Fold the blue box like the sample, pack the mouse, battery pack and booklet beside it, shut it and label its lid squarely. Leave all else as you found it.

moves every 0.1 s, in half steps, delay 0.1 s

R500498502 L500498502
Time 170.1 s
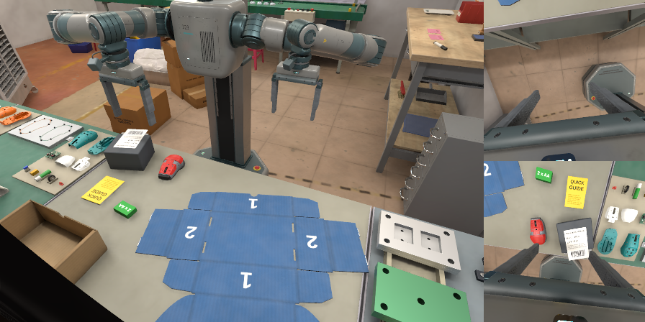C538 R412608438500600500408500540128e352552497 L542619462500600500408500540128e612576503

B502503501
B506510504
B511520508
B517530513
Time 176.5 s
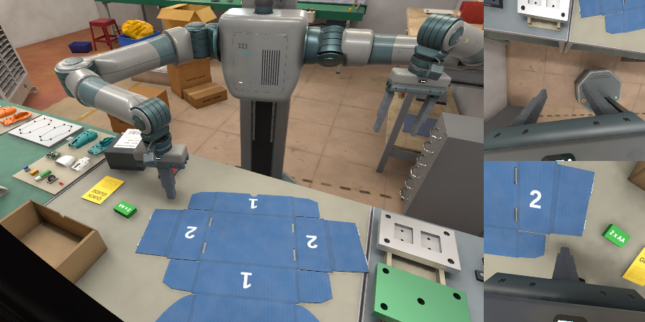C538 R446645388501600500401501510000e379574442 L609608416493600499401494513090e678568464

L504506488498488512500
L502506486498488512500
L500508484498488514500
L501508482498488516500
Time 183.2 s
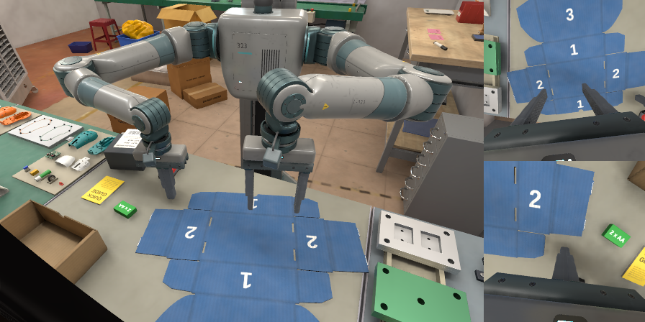C538 R445645388501600500401501510000e379573442 L515615350500600500401500510090e592563386

L502618502e506566501
Re505506497 L502624500500498500500e502562500
L502618502e500562502
L501610504e501562504
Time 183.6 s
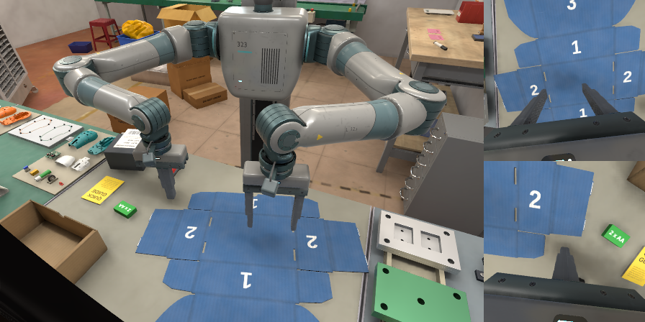C538 R445645388501600500401501510000e379573442 L515633350500600500400500510090e592571386

L501584504
L502558500
L502540502
L500530500
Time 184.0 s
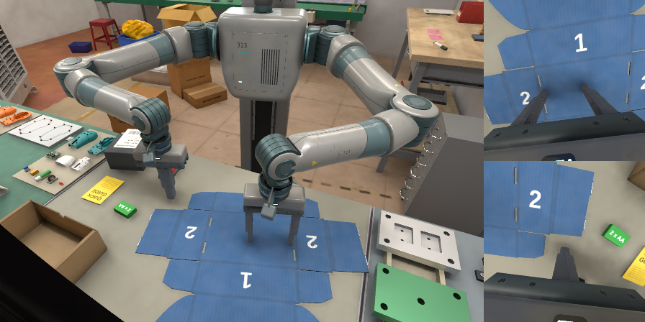C538 R445645388501600500401501510000e379574442 L515647351500600500400500509090e593580386

L500524502
hold
hold
hold
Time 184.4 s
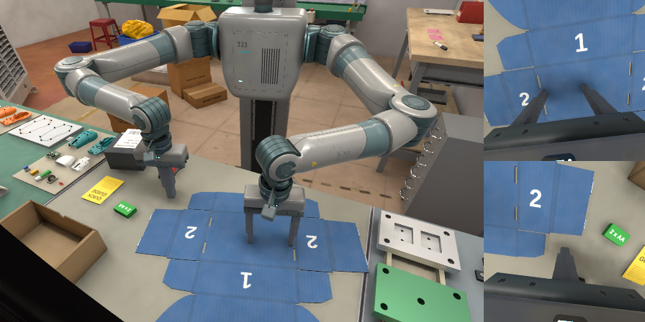C538 R446645389501600499401501510000e379574442 L515647351500600500400500509090e593580386

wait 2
L483520504
L465516505
L444514508
L434516509
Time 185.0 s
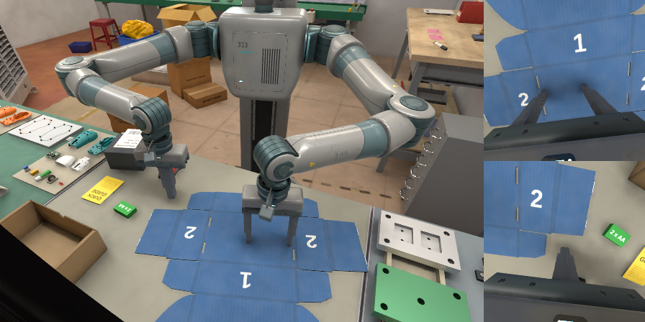C538 R446645388500600500401500510000e379574442 L512647351500600500400500509089e589580386

L434520509
L440524509
L454524508
hold
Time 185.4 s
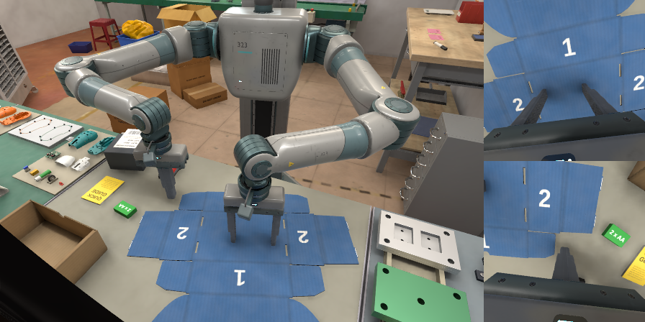C538 R446645388501600500401501510000e379574442 L504647352500600500400500509090e583581385

hold
hold
hold
R502496486500492500500
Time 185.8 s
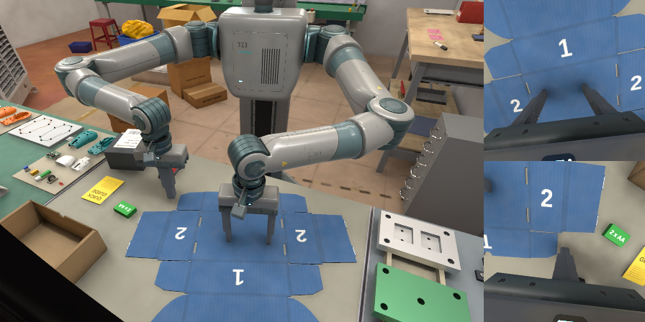C538 R446645388501600500401501510000e379574442 L502647352500600500400500509090e580581385

R502498474500486500500
R504510472500486500500
R507526483
R511528494
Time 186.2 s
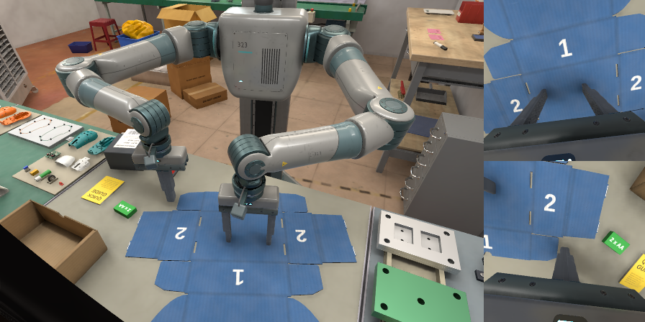C538 R446646385501600500400501504000e381575440 L502647352500600500400500509090e580581385

R514518498
R514504498
R512498500500500500500
R506492499
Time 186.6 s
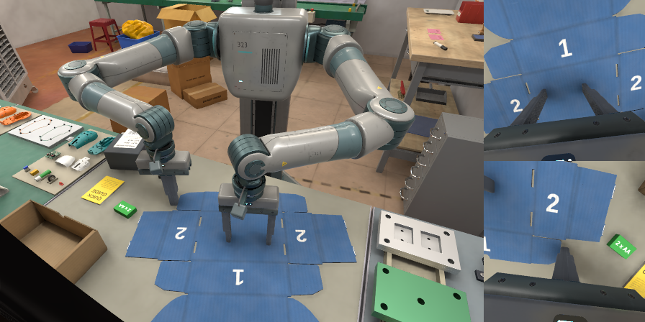C538 R448648385500600500400500503000e382576439 L502647352500600500400500509090e580581385

R506482501
R506470499
R510464499
R514458500500500488500
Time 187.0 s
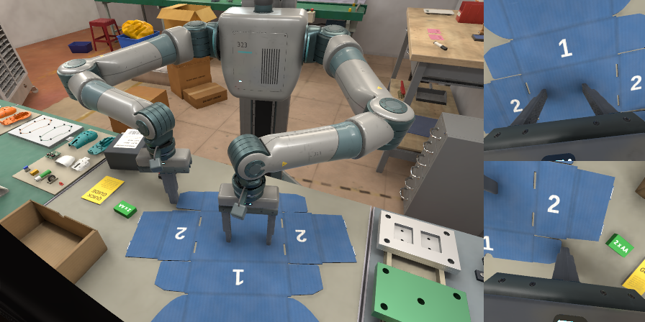C538 R448644385500600500400500503000e383574438 L502647352500600500400500509090e580581385

R520456499500500476500
R531456498499500464500
R538460500498500459500
R551470499499500465500
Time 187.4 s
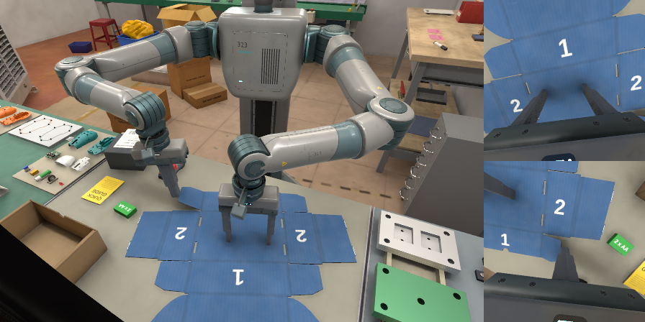C538 R452637385515599500401515503000e379574442 L502647352500600500400500509090e580581385

R561480499500500476500
R573490499499500490500
R583504498500500500500
R581508498499500508500
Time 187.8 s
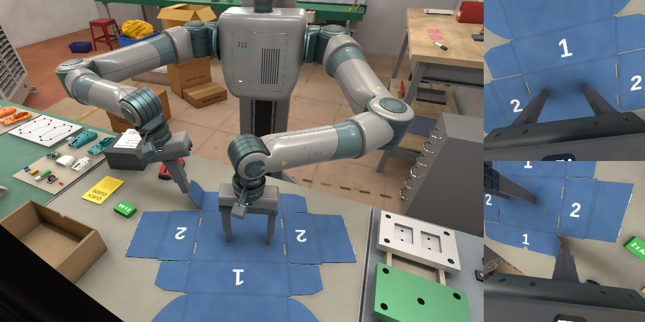C538 R462635384524597499403524503000e382575439 L502647352500600500400500509090e580581385

R577518497501500510500
R569534498501500510500
R557548498e550514461
R540558500499500506500
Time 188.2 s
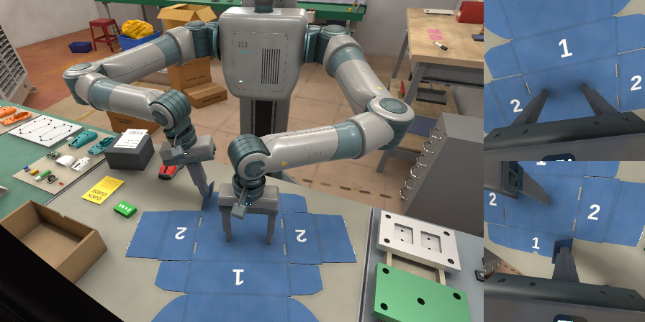C538 R474639384518598499402518503000e391576431 L502647352500600500400500509090e580581385

R524556500499500504500
R512542500499500504500
R502518498
R492470499500500502500
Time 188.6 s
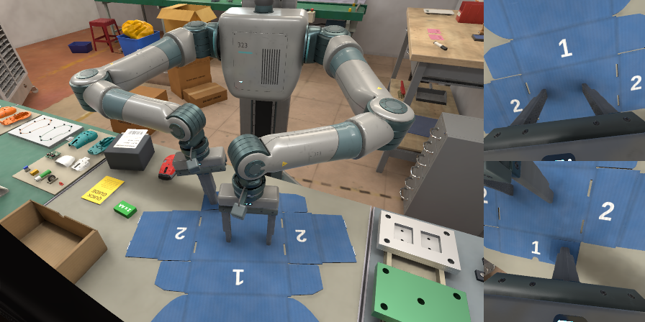C538 R477646384516599499401516503000e394578429 L502647352500600500400500509090e580581385

R480430499501500504500
R460394500501500508500
R444386496501500510500
R438422465501500510500
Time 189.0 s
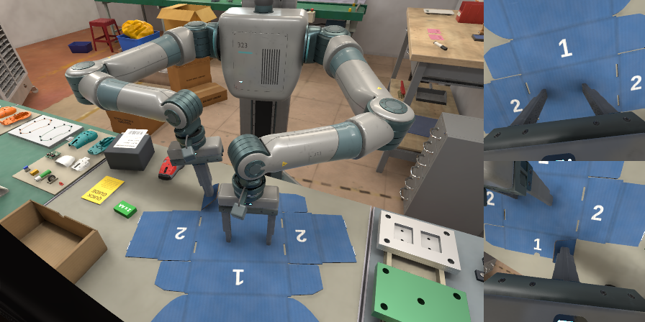C538 R472633384512599499401512503000e393570430 L502647352500600500400500509090e580581385

R438468426501500508500
R440506396501500506500
R442520382501500506500
R443522380499500508500
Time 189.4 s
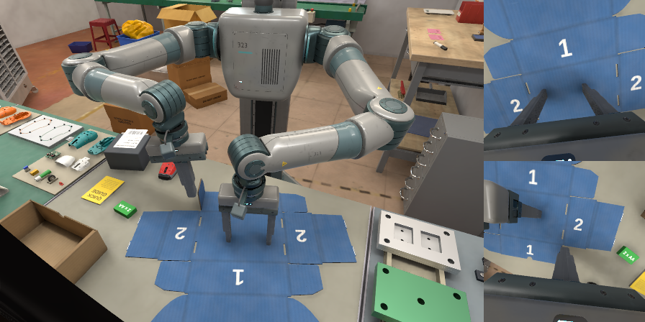C538 R464629372509600500400509503000e394567429 L502647352500600500400500509090e580581385

R441522380499500508500
R443524380499500508500
R441524378499500508500
R443524380499500508500
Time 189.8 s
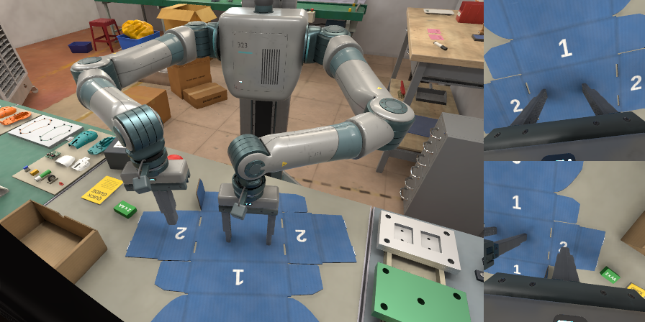C538 R454632353505600501400505503000e402568423 L502647352500600500400500509090e580581385

R444526385497500508500
R455544407497500508500
R467566433
R483576463
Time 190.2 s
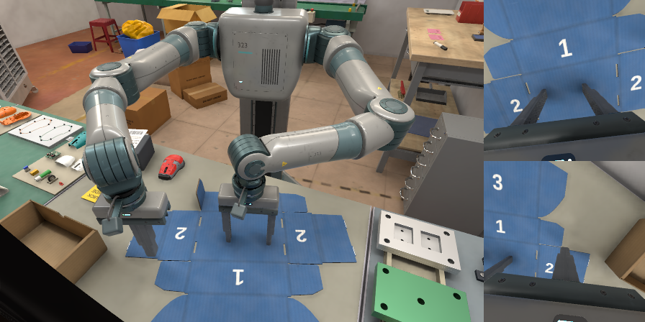C538 R445639334502600501400502503000e420571415 L502647352500600500400500509090e580581385

R495568481
R505546493
R512522498498500502500
R514508500
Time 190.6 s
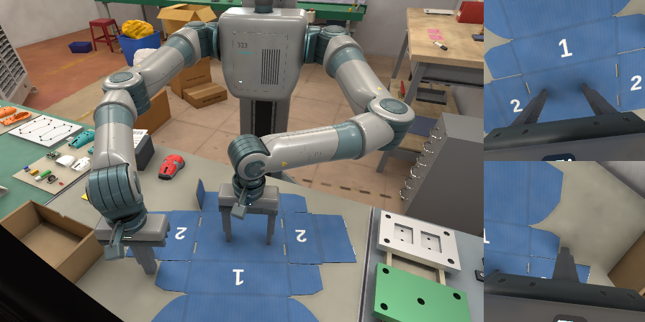C538 R445648332501600500400501503000e424575414 L502647352500600500400500509090e580581385

R512500502
R506492501
R506482501
R506472501
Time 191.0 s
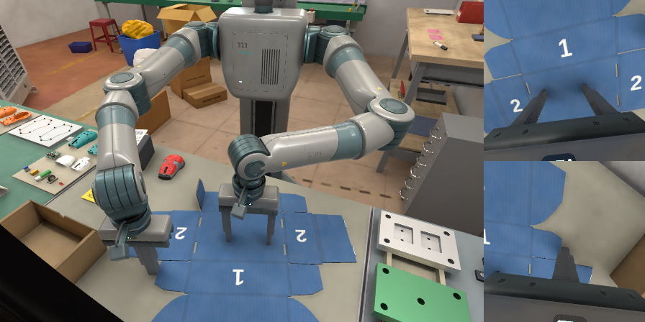C538 R446647332500600500400500503000e424575414 L502647352500600500400500509090e580581385

R510466501
R514460500500500488500
R520456501500500476500
R528456500499500465500
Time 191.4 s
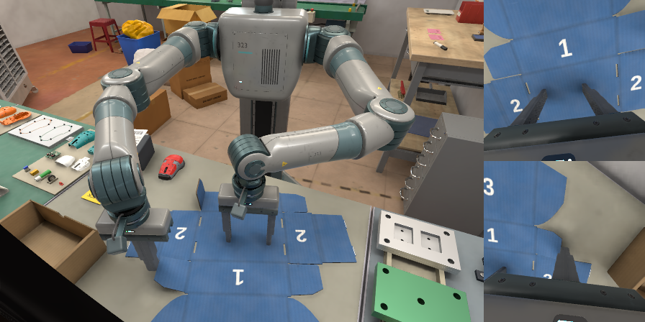C538 R448641332504600500400504503000e423572414 L502647352500600500400500509090e580581385

R536460499498500461500
R549470499499500465500
R559480498500500474500
R571490498500498488500
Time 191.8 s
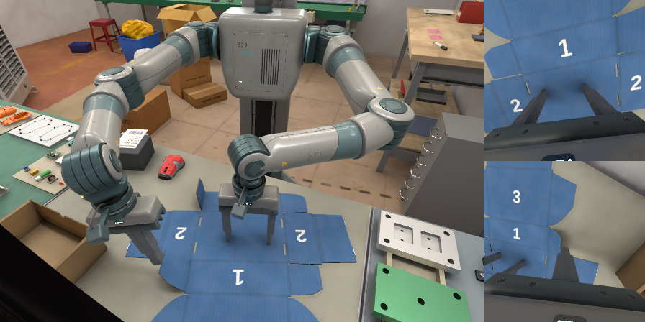C538 R453636331521598499402521504000e419572415 L502647352500600500400500509090e580581385

R577496499500500500500
R579506499501500508500
R579516499501500510500
R571534498501500510500
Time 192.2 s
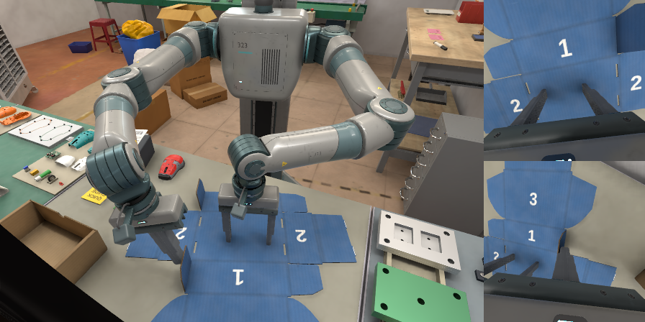C538 R467636331521598499402521503000e427572413 L502647352500600500400500509090e580581385

R559548498499500508500
R540558500499500506500
R524558501499500506500
R510544501
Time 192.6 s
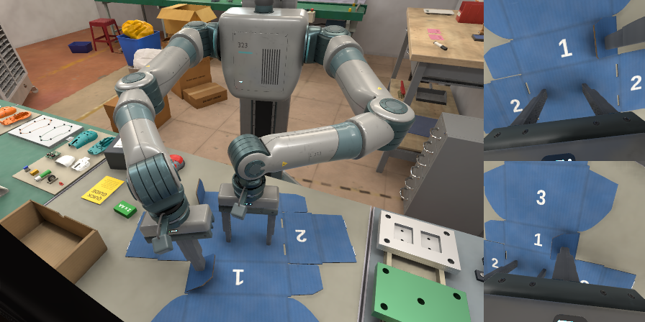C538 R475644331517599499402517503000e434576411 L502647352500600500400500509090e580581385

R504524501
hold
hold
R500508500
R498502500
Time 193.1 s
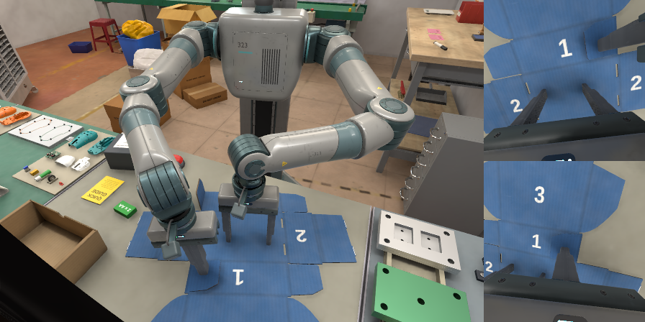C538 R476646331516599499401516503000e435577411 L502647352500600500400500509090e580581385

R490470501502500500500
R480430501501500504500 L495518503
R459392502501500506500 L495484503e500484500
R450384509499500510540 L502450500500502500460
R477418535501500510540 L535440483500500500460
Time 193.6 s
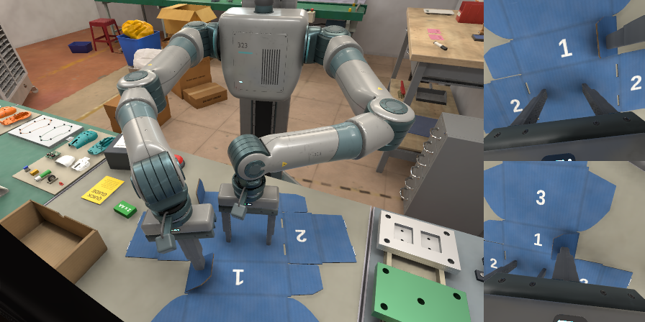C538 R472635330513599500401513503003e433569411 L502647352500600500400500509090e580579385

R522460570500500512540 L574446464498498500460
R561494596500500514540 L610472449500496500460
R578510604500500514531 L624486441500496500460
R575528598502500512500 L627490436500494500485
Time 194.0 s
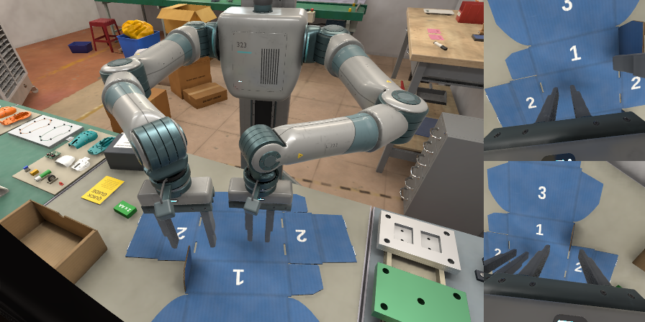C538 R475628341506600499400506503090e424565413 L513639346500600500400500508002e590576385

R562548586503500510500 L627492436500494500500e567492512
R544574561 L625492435500494500500e566490516
R525590536e507550497 L622494439e555492514
R510582516e506544499 L603516448498496500500e543508512
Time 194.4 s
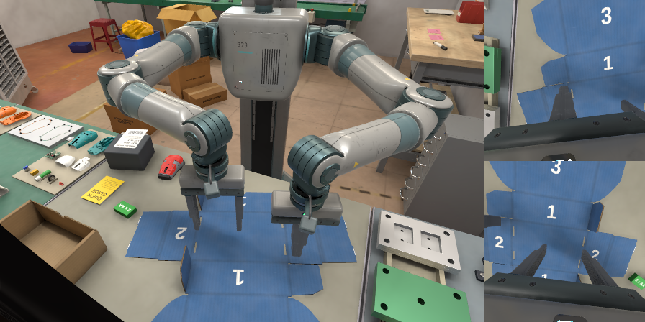C538 R484635353500600499400500503089e424568414 L531638336500600500400500505000e600575387

R501560504 L576542463e525520508
R500542502 L545548480
R498532502
R497522504 L506510499
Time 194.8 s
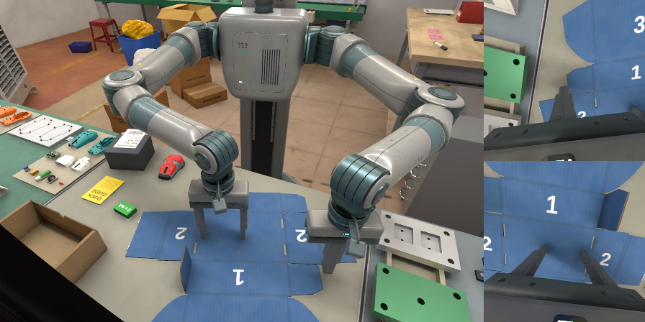C538 R486647354500600500400500503089e424574414 L546644328499600500400499503000e607577389

hold
hold
hold
hold
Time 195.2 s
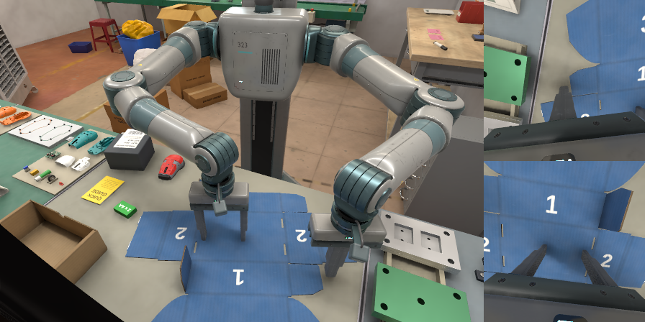C538 R486647354500600500400500503089e424574413 L547645328500600500400500503000e607577389

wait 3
L496498499
L494498499
hold
hold
